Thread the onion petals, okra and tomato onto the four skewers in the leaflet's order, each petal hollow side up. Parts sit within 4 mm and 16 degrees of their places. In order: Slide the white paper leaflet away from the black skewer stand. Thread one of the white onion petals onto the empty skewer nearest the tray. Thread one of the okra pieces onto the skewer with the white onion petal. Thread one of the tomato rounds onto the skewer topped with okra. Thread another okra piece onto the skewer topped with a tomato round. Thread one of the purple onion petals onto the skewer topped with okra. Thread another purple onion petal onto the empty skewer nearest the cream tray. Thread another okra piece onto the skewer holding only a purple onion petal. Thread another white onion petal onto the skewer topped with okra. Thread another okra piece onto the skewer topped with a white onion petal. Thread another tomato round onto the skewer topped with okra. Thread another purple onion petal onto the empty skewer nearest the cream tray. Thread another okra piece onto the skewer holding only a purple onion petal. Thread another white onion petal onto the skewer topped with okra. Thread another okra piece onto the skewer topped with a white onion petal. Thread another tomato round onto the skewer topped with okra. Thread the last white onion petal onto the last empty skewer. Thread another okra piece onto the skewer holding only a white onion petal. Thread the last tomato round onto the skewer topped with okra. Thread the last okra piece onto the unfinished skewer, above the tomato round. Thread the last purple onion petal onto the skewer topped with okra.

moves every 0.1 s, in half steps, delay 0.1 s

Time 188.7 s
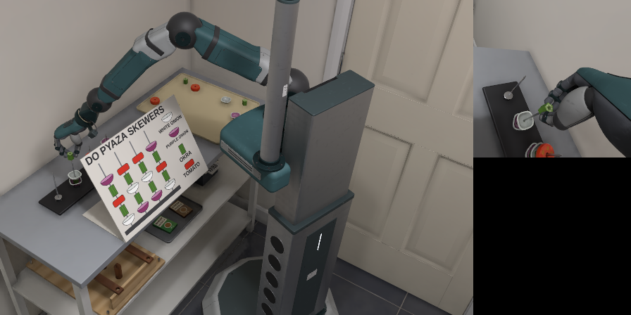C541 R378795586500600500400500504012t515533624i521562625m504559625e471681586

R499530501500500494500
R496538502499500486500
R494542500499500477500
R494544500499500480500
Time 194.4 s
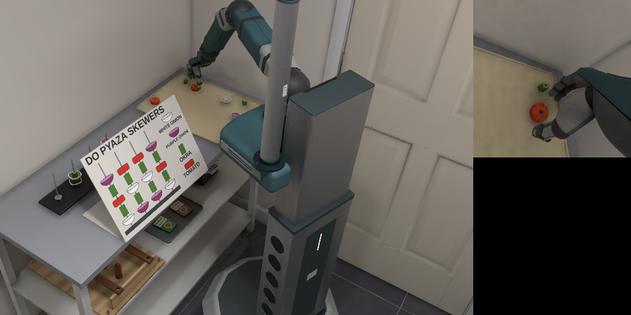C541 R469822738500600499458501591062t515508625i521585625m504585625e510704659

hold
hold
R499506501t500504500i500495500m500495500
R497514503
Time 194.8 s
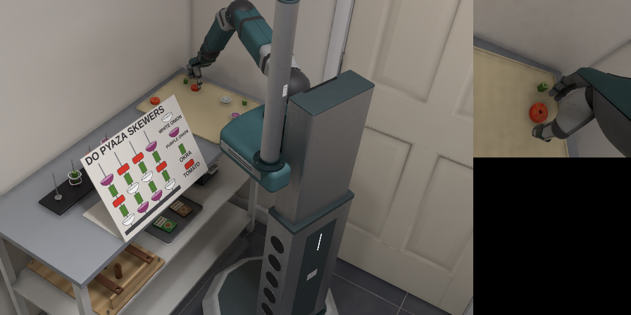C541 R469822739500600500458500591062t515508625i521585625m504585625e510704659

R496522504t500504500i500495500m500495500
R497528503t500504500i500495500m500495500
R497524503t500504500i500495500m500495500
R499520501t500504500i500495500m500495500
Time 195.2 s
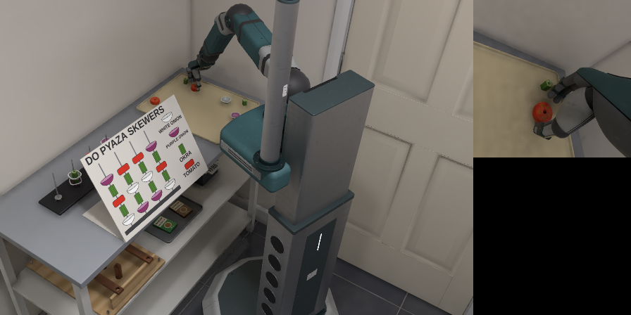C541 R469826739500600500458500591050t515513625i521578625m504579625e510709660

R500512500t500504500i500495500m500495500
R501510499t500504500i500495500m500495500
Rt500505500i500495500m500495500
Rt500505500i500495500m500495500
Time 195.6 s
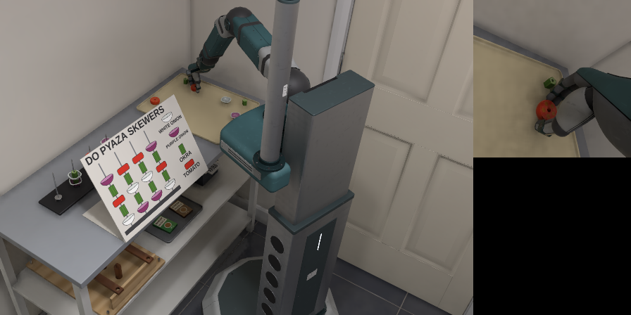C541 R469829739500600500458500591039t515518625i521572625m504572625e510712660

Rt500505500i500495500m500495500
Rt500501500i500499500m500495500
Rt500504499i500498499m500499499
Rt501509498i500496499m500499499
R500498500t501512498i500494499m500499499
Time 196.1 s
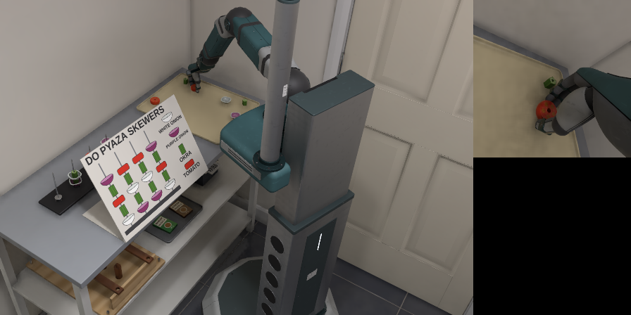C541 R469829739500600500458500591035t515519625i521569625m504568626e510712660

R500484500t501510498m500497499
R499466499i500493499m500496499
R496446493500498500500
R488434483500496500500
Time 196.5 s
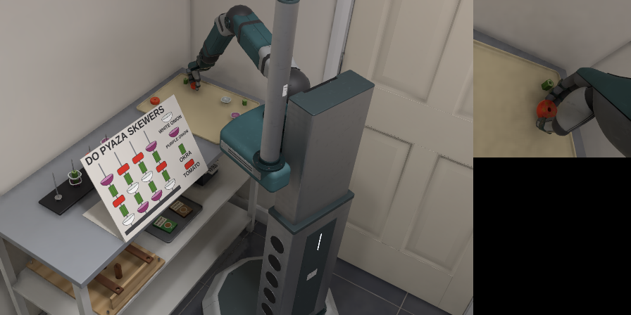C541 R469826739500600500458500591032t515522624i521569626m504569625e510709660

R476436464500494500500
R463444446500490500500
R451454427499486499500
R442464413499484499500
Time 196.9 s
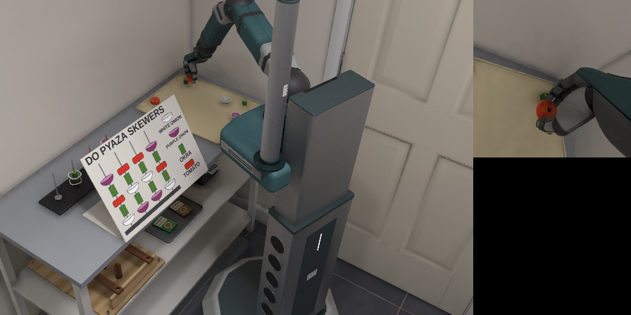C541 R464813732500600501454499589032t515521624i522568626m504569625e508695656

R436474405499482499500
R431480403500482500500
R433482402500482500500
R433482402499480499500
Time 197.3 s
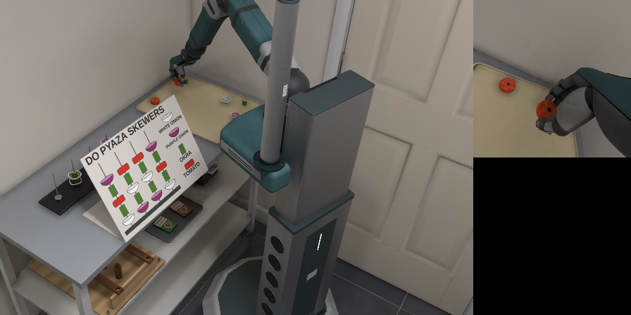C541 R452807714500600501443499582032t515521624i522568626m504569625e502685647

R431482401499480499500
R431482401499480501500
R431484401499480501500
R431482401500478500500
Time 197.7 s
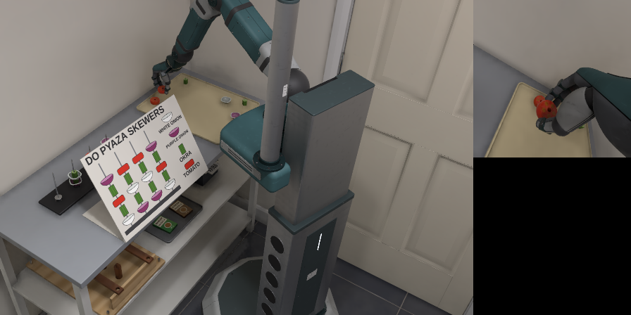C541 R438803694500600501432499573032t515521624i522568626m504569625e495679638

R433482402499478499500
R433482399499478499500
R433484399500478500500
R433484399499478501500
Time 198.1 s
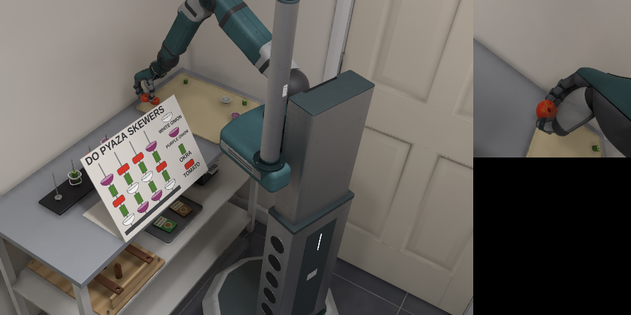C541 R424799674500600500421500561032t515521624i522568626m504569625e489675627

R435484399499478501500
R437486398500478500500
R438486396500478500500
R438486396499478501500
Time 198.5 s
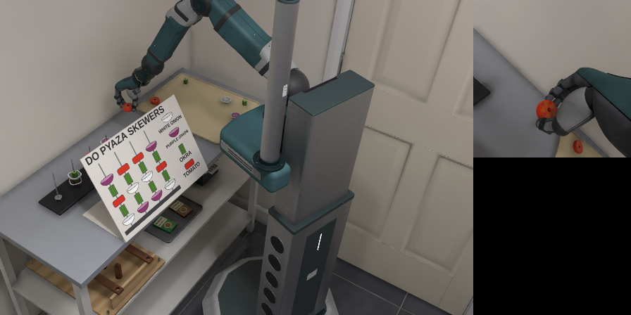C541 R411796653500600501412500547032t515521624i522568626m504569625e484673617

R438486396499480501500
R440486395499478499500
R442488395499478499500
R444490393499480501500
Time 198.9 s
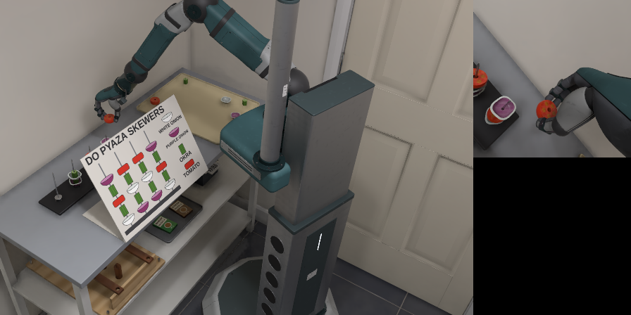C541 R398793632500600500406500533032t515521624i522568626m504569625e480673607

R445492392499480501500
R449492390500480500500
R452494390500480500500
R454496391499480501500
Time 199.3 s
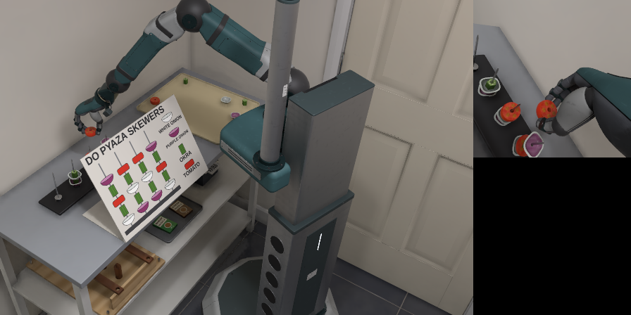C541 R387792610500600500402500519032t515521624i522568626m504569625e476675597

R460502400499482501500
R467508412499486501500
R478512439499490501500
R489514465500494500500
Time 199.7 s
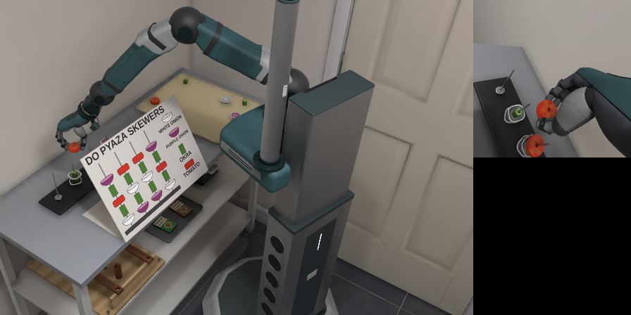C541 R379792590500600500400500506032t515521624i522568626m504569625e472679588

R495510485
hold
hold
hold
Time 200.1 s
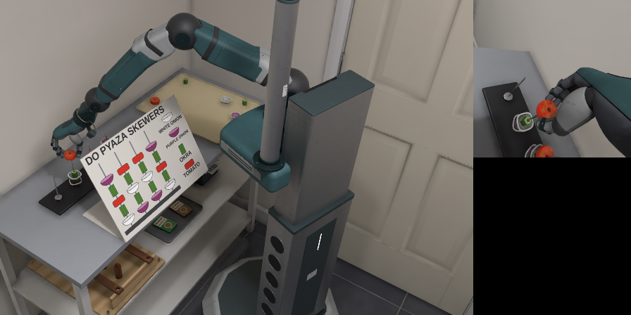C541 R377794585500600500400500503032t515521624i522568626m504569625e470681586

R503504500
R503510500
R501516501
R501518501
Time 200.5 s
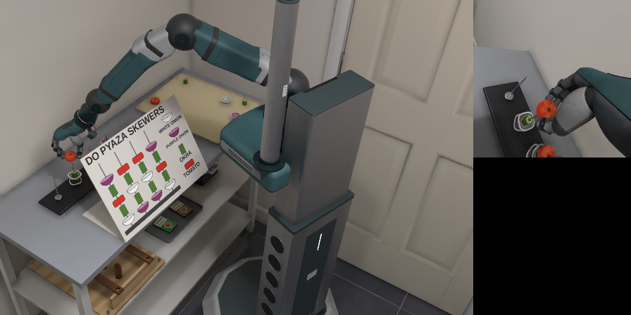C541 R377795585500600500400500503032t515521624i522568626m504569625e470682586

R500524500500500494500
R499530501500500489500
R497534500499500483500
R497538500499500477500t500509499i499493498
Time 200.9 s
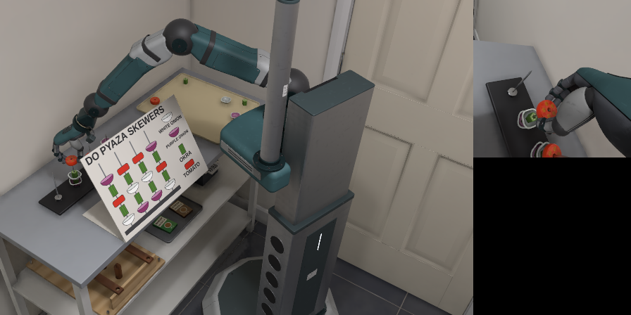C541 R377801586506600500400506503032t515521624i522568626m504569625e468686586

R497538500499500483500
R499536501
R500526500
R500516500500500500500
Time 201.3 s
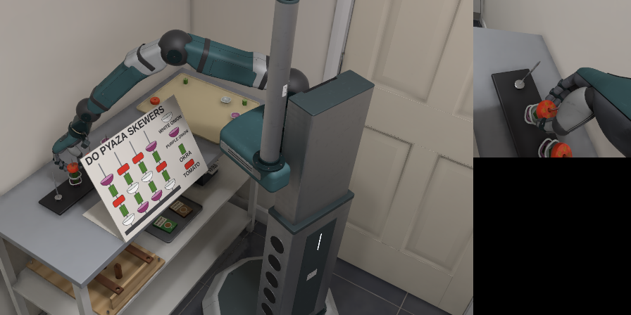C541 R377809585515599500401515503032t515521625i521568625m504569625e465694586

R500508500
hold
R501500501
hold
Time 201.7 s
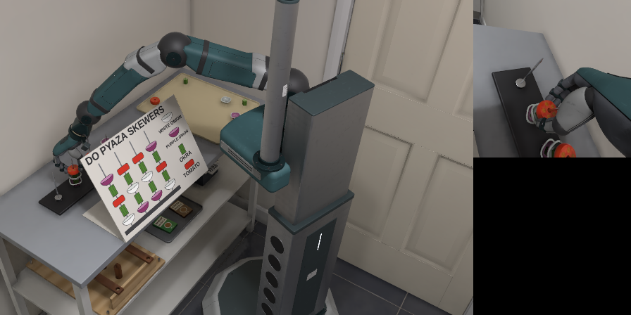C541 R377810585515599500401515503032t515521625i521568625m504568625e464696586

Rt501508499i500495499m500498499
R500498500t500502500i500498500m500499500
Rt500499500i500501500m500501500
R500496500t500497500i500503500m500503500
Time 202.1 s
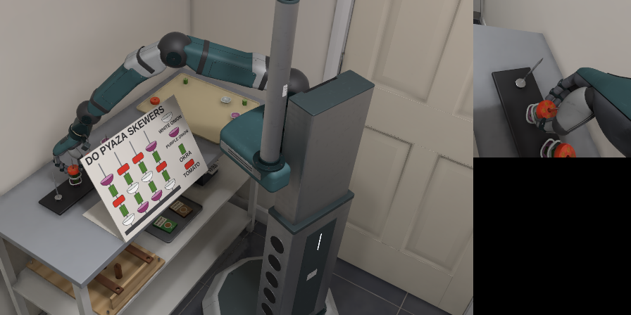C541 R377810585515599500401515503034t515520625i521569626m504569625e464696586

R501494501t500495500i500505500m500505500
R501482501t500485499i500518499m500516499
R500468500500500503500t500489500i500515500m500514500
R501458499500500508500t500493500i500510500
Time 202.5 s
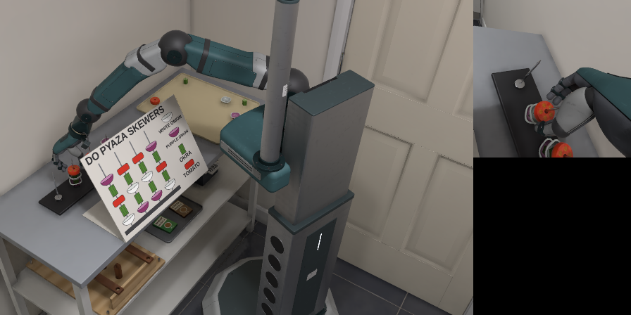C541 R377808586515599500401515503054t515511625i521580625m504579625e465695586

R504452498501500517500t500499500
R504450501501500520500
R506446503501500520500
R512430505
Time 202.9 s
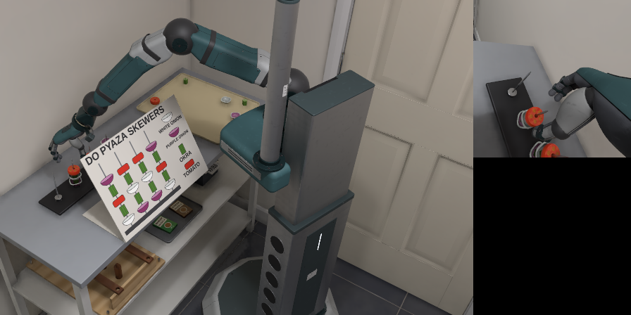C541 R377798586503600500400503503063t515508624i521586626m504585625e468685586

R522412509500502503500
R539408517500504500500
R555416524500504500500
R570426530500506500500
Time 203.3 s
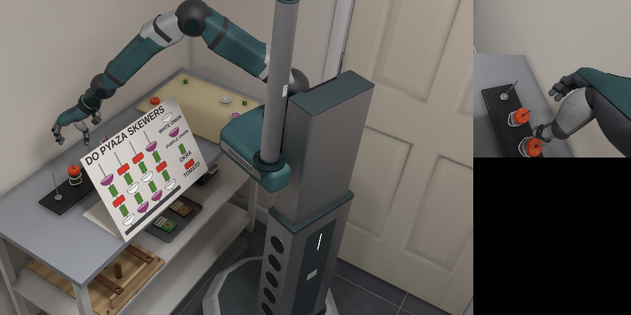C541 R383780588499600500400499505063t515508624i521586626m504585625e477671587

R580432534499508499500
R585436538500508497500
R586438539500508497500
R586440539500510497500
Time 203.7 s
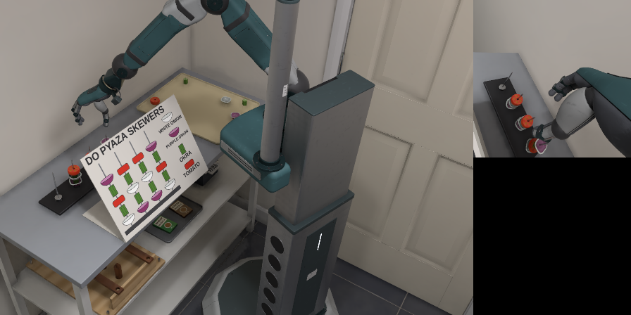C541 R399766595499600500401499510063t515508624i521586626m504585625e492656589

R586438539500510497500
R586438539500510497500
R586440539500510497500
R588442541500512497500
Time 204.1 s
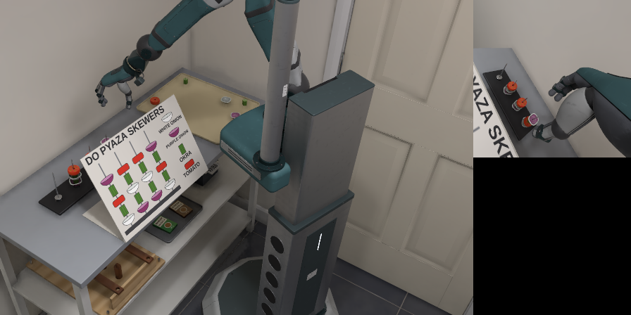C541 R417753603499600500402499518063t515508624i521586626m504585625e510644589

R588442541500514497500
R588440541500514497500
R588440544501514499500
R588442544501516499500
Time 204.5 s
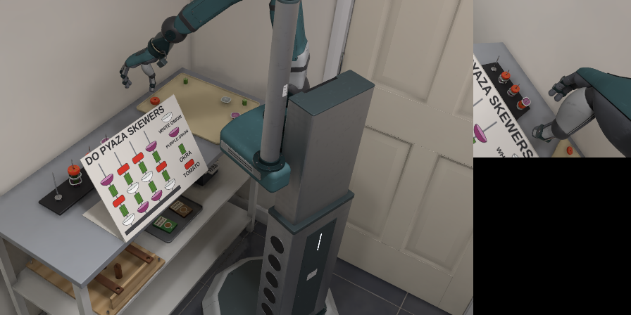C541 R435741610499600500404499527063t515508624i521586626m504585625e531638587

R586444542500518497500
R579450538500516497500
R569456534500514497500
R549470527500512497500
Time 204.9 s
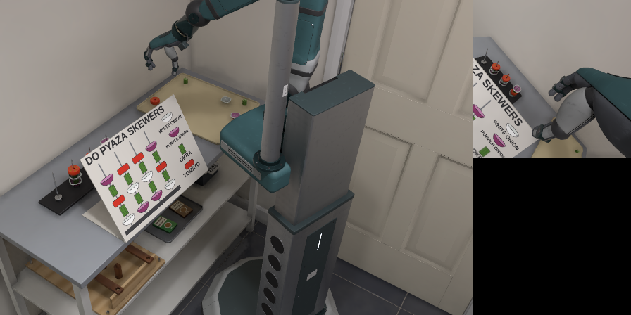C541 R452730617499600500408499538063t515508624i521586626m504585625e552637581

R532480519
R516490512501504499500
hold
hold
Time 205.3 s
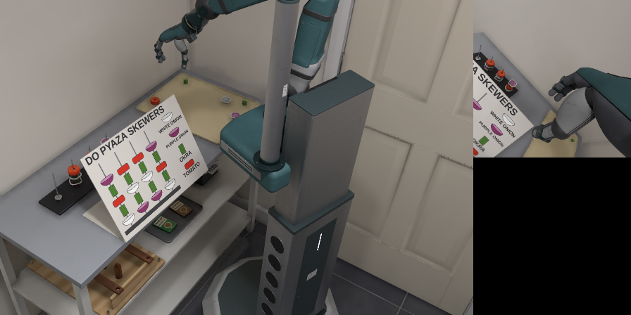C541 R458726620499600500409499542063t515508624i521586626m504585625e559638577

hold
hold
R500500500500500500500
B500500498
B500500493
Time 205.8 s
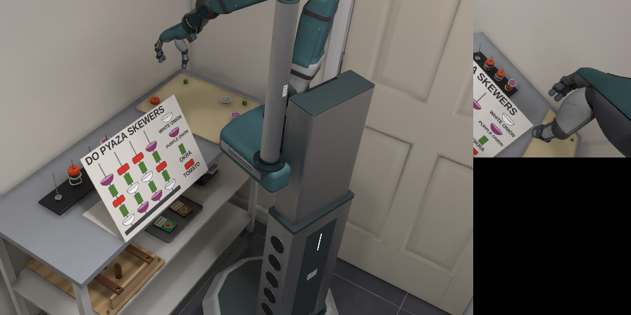C541 R458726620500600500409500543063t515508624i521586626m504585625e559638577

B500500484
B500500475
R500500503 B500500466
B500500458
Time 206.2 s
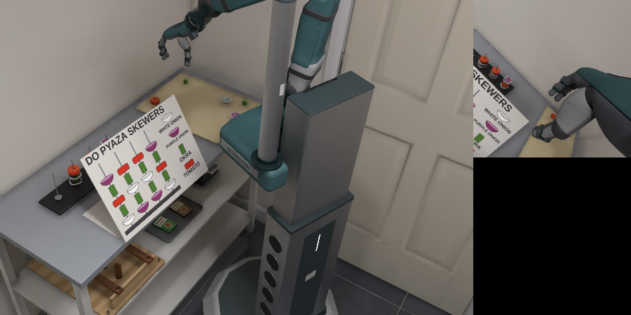C541 R461726625500600500412500547063t515508624i521586626m504585625e559638577

B500500451
B500500444
B500500438
R502500501 B500500432
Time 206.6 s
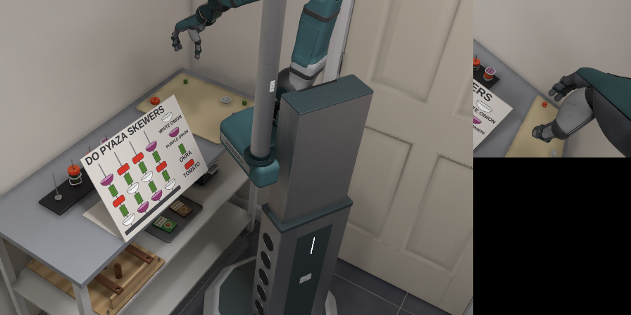C541 R470726639500600500420500560063t515508624i521586626m504585625e560638576

B500500427
B500500422
B500500419
B500500417
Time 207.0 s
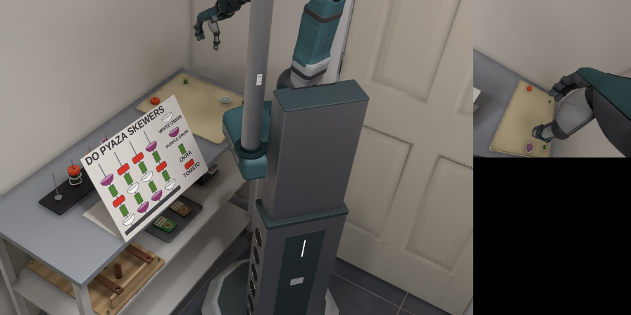C541 R487726656500600500435500576063t515508624i521586626m504585625e561638575

B500500415
B500500414
B500500414
B500500415
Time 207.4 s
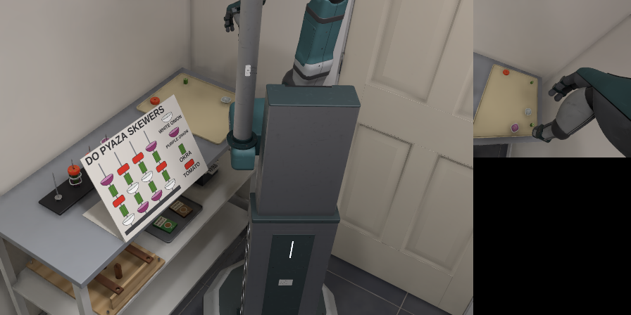C541 R509726670500600500455500589063t515508624i521586626m504585625e561638574

B500500417
B500500420
B500500423
B500500428
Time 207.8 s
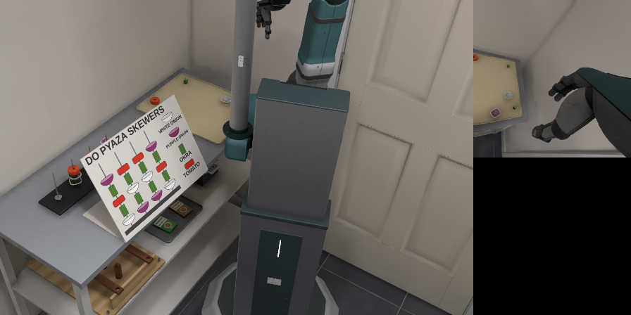C541 R534726678500600500478500598063t515508624i521586626m504585625e562638572

B500500434
B500500440
B500500446
B500500453
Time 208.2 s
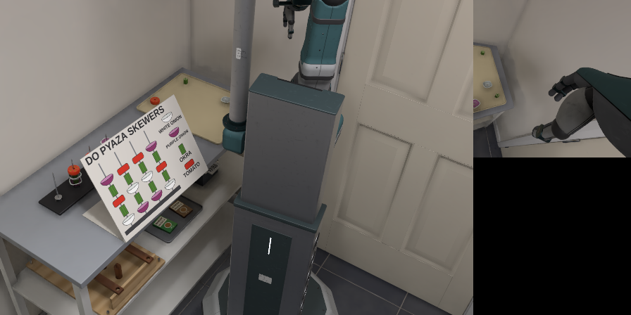C541 R554726680500600500497500600063t515508624i521586626m504585625e562638571

R500500500 B500500461
B500500470
B500500478
B500500486
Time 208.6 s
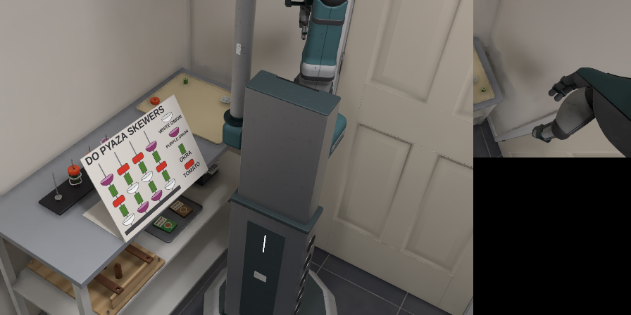C541 R566726680500600500507500600063t515508624i521586626m504585625e561638570

R498500501 B499500494
B489500499
B474500501
B461500501
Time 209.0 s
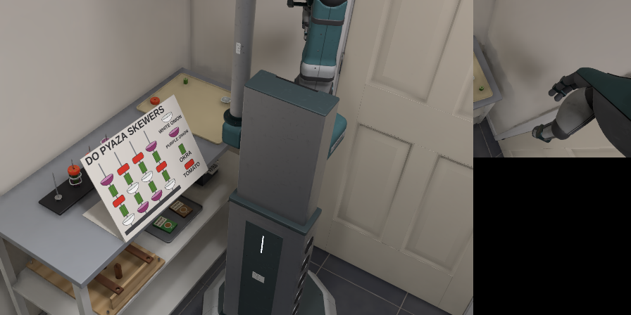C541 R567727678500600500509500600063t515508624i521586626m504585625e561638569

B456500501
R501498497 B462500501
B477500501
B492500502
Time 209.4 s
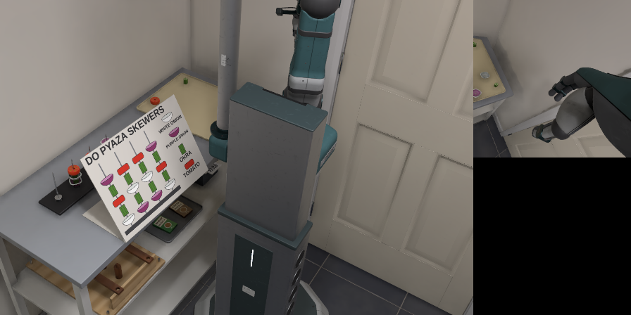C541 R557726662500600501509499600063t515508624i521586626m504585625e552638555

B499500507
B501500514
B501500524
B500500532
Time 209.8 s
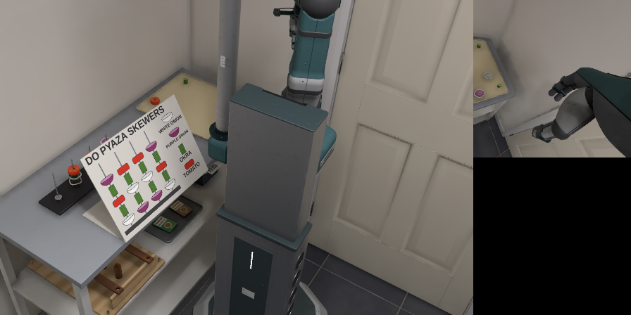C541 R554726663500600500506500600063t515508624i521586626m504585625e551638553

R498500501 B500500539
B500500546
B500500554
B500500560
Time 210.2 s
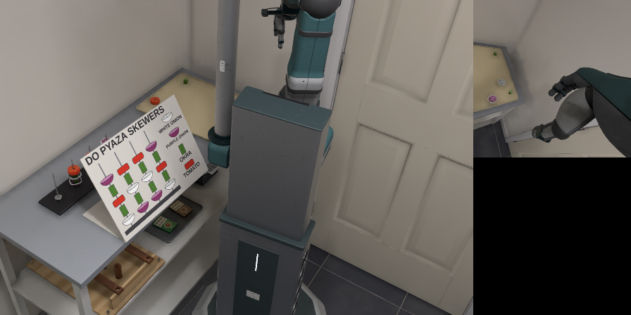C541 R541726663500600500494500600063t515508624i521586626m504585625e551638554

B500500565
B500500570
B500500575
B500500579
